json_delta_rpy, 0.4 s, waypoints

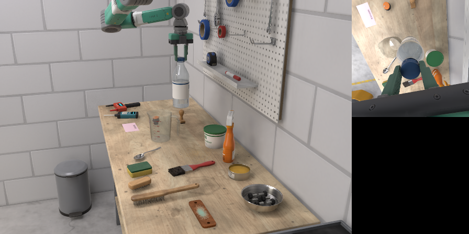R 182 -235 420, 0 0 -100, 0 -100 0, 36. Base. Camera -1577 246 783, 91 -23 -35, -25 -97 -1

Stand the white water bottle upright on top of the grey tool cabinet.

{"arm": {"position": {"x": -0.4, "y": -0.4, "z": 1.9}, "grip": 0.24}, "base": {"forward": -83.4, "left": 0.0, "turn_left": -0.1}}
